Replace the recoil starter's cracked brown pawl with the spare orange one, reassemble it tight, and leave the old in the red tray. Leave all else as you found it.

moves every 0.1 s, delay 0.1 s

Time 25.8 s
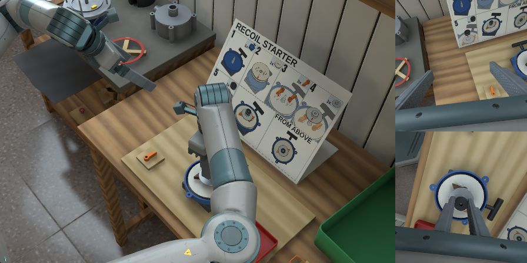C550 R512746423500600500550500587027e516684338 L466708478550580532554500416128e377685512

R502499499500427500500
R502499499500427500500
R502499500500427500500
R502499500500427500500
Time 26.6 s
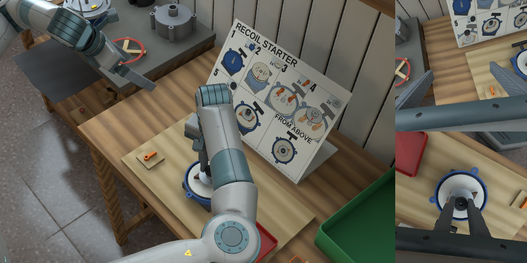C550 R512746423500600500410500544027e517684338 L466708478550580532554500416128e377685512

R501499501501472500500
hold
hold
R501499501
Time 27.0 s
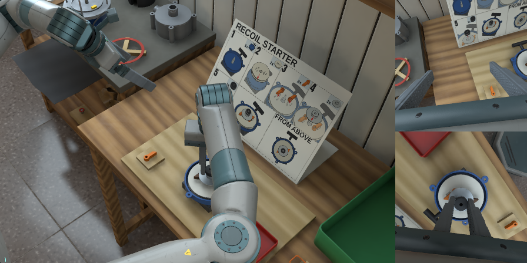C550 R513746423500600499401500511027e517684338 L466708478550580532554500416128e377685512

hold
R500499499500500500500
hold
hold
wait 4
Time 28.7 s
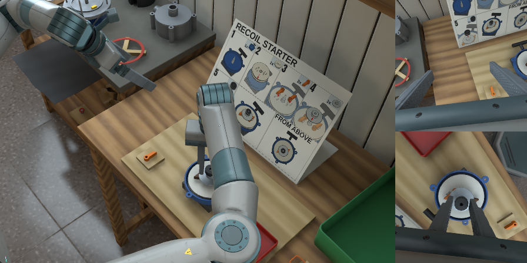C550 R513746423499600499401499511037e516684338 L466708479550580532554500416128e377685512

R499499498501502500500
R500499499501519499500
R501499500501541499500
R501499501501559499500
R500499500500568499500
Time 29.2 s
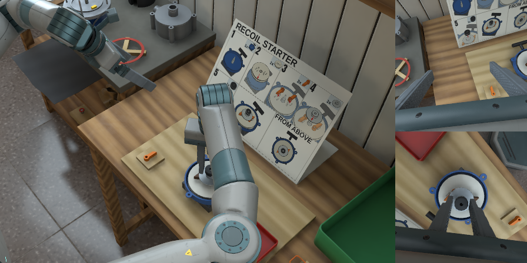C550 R513746423500600500404500528037e517684338 L466708478550580532554500416128e377685512

R500499500500571500500
R500499499500572500500
R500499499501572500500
R499499499500572500500
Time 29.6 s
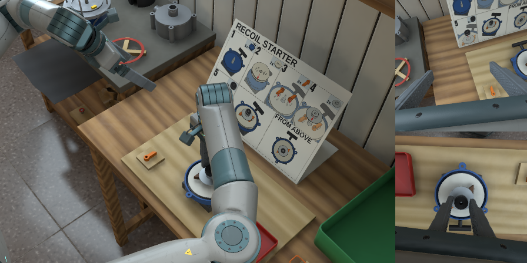C550 R513746423500600500443500582037e516684338 L466708478550580532554500416128e377685512

R499499498500572500500
R500499499500572500500
R500499499500573500500
R500499499500573500500
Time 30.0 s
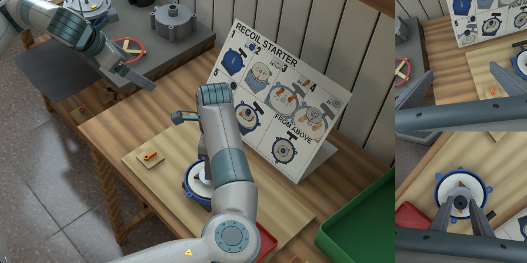C550 R513746423500600500531500595037e516684338 L466708478550580532554500416128e377685512

R499499498500573500500
R499499498500572499500
R499499498500572499500
R500499499500572499500
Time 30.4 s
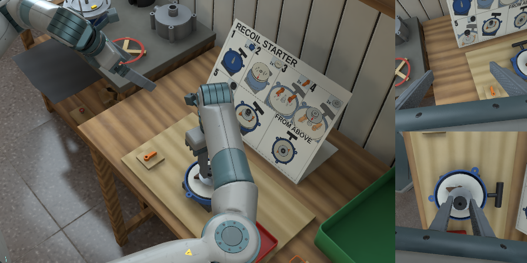C550 R513746423500600499591500542037e516684338 L466708478550580532554500416128e377685512

R500499499501572500500
R500499499501573500500
R500499499501573500500
R499499499500573500500
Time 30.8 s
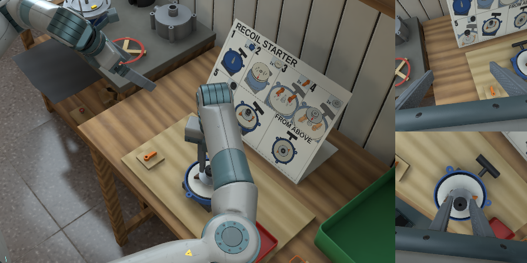C550 R513746423500600500592500462037e516685338 L466708478550580532554500416128e377685512

R499499499500572500500
R499499499500572500500
R500499499500572500500
R500499499500572500500
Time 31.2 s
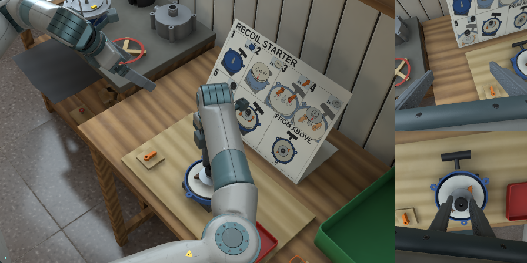C550 R513746423500600500535500406037e516685338 L466708478550580532554500416128e377685512

R500499499500573500500
R499499499500573500500
R499499499500573500500
R499499498500571500500
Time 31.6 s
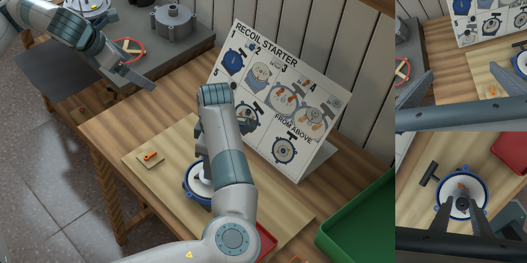C550 R513746423500600500455500411037e516686338 L466708478550580532554500416128e377685512

R500499498500554500500
hold
R500499499500513500500
R500499499500504500484
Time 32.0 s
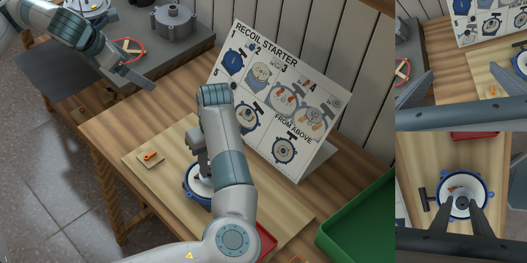C550 R513746423500600500410500457037e516687338 L466708478550580532554500416128e377685512

R499499499
hold
hold
R502499499500498499500
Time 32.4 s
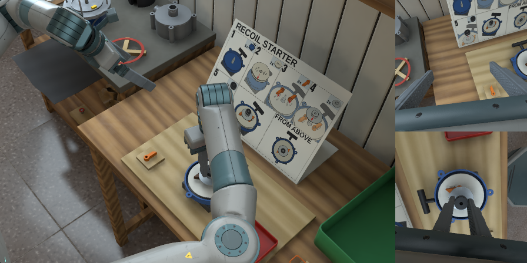C550 R512746423499600500408499460029e516687339 L466708478550580532554500416128e377685512

R502499499500481499500
R502499499500459499500
R502499499500440499500
R502499499501431499500
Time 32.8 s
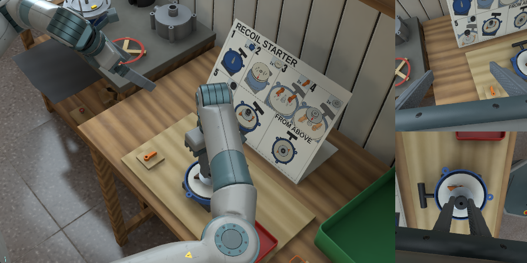C550 R512746423499600500422499438029e516687339 L466708478550580532554500416128e377685512

R503499500501428500500
R503499500501427500500
R503499500501427500500
R503499500501427499500
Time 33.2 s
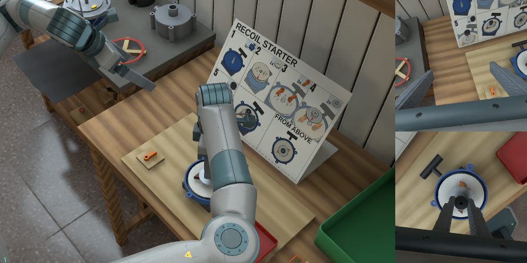C550 R512746423499600499490499400029e516686339 L466708478550580532554500416128e377685512

R503499500501427499500
R503499501501427499500
R503499501501427499500
R503499501501426500500
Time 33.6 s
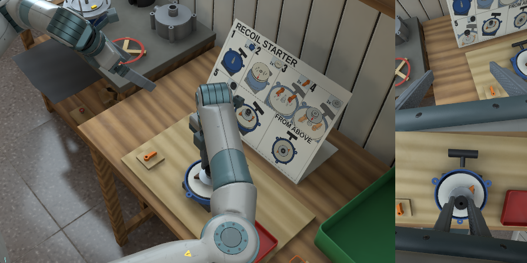C550 R512746423499600499566500425029e516685339 L466708478550580532554500416128e377685512

R503499501501426500500
R502498501501426500500
R502498501501427500500
R502498500501427500500
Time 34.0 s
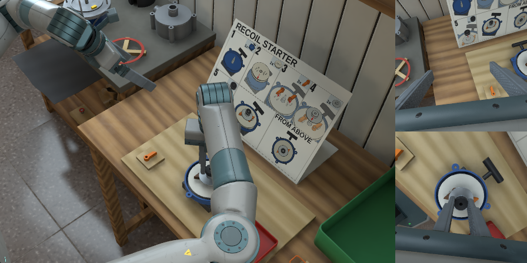C550 R513746423499600499600501498028e516685339 L466708478550580532554500416128e377685512

R502498500501427500504
R502498499501427500500
R502498499501427500504
R503498499501426500500
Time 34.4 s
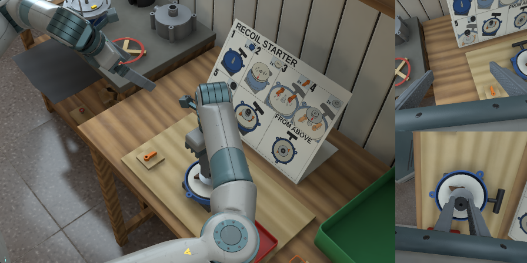C550 R512746423500600499570501571027e516685339 L466708478550580532554500416128e377685512

R503498500501426500500
R503498500501427500500
R503498500501427500500
R503498500501427500500
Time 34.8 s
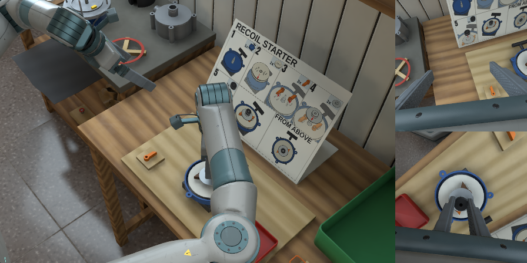C550 R512746423499600500495500600027e516684338 L466708478550580532554500416128e377685512

R503498501501427499500
R503498501501427499500
R503498501501426499500
R503498501501428500500
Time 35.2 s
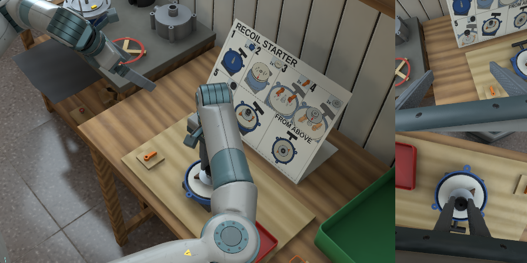C550 R512745423499600499424500565027e516684338 L466708478550580532554500416128e377685512

R503498502501445500500
R502498502501467500500
hold
hold
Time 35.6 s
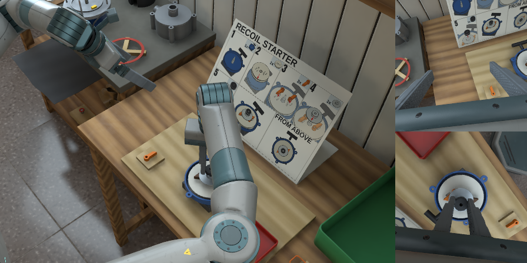C550 R513745423499600499401499513027e516684339 L466708478550580532554500416128e377685512

hold
hold
R500499499500500500500
hold
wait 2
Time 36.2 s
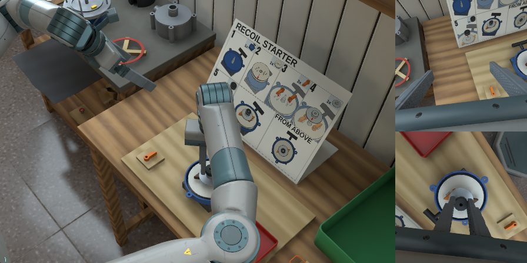C550 R513745423499600498401499511027e516684339 L466708478550580532554500416128e377685512

R499499499
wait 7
R499499498500500500510
hold
R500499498500501500500
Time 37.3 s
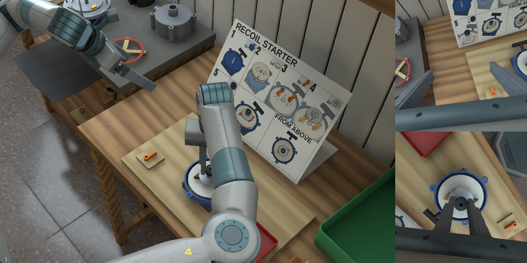C550 R512745423499600498401499511037e516684338 L466708478550580532554500416128e377685512

R501499500502516499500
R502498502502538499500
R502498502501558499500
R501498501500568499500
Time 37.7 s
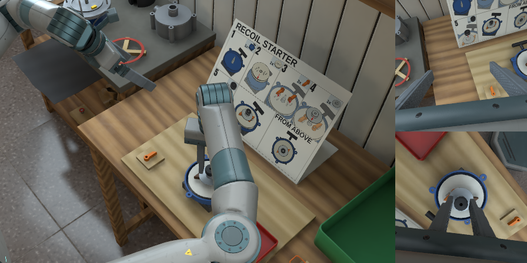C550 R513745423499600500403500526037e517684338 L466708478550580532554500416128e377685512

R500499500500571499500
R500499499500572499500
R500499498501572500500
R500499498501573500500
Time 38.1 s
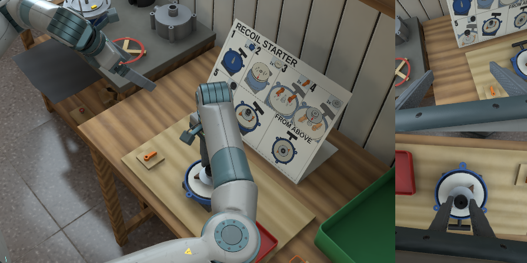C550 R513745423500600500450500587037e516684339 L466708478550580532554500416128e377685512

R499499499501573500500
R499499499500573500500
R499499499500572500500
R499499499500572500500
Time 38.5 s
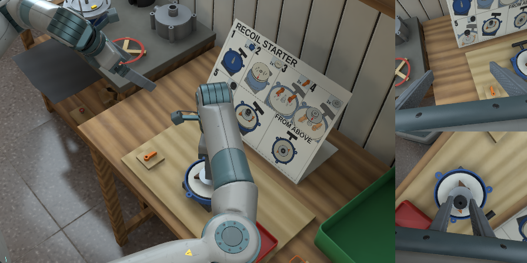C550 R513745423500600500530500595037e516684338 L466708478550580532554500416128e377685512

R499499499501572500500
R499499499501572500500
R500499499500573500500
R500499499500573500500
